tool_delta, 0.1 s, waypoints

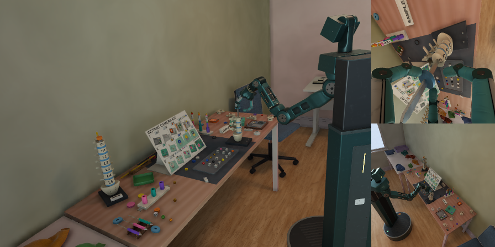R 301 589 1834, -47 88 11, 16 20 -97, 48, tips 0 -33 139, 27 16 140, -28 16 138. Base. Camera 841, -4 33 94, 99 12 0

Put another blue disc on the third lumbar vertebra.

R523511547498503500486t500503499i500500500m506497497 B500500500
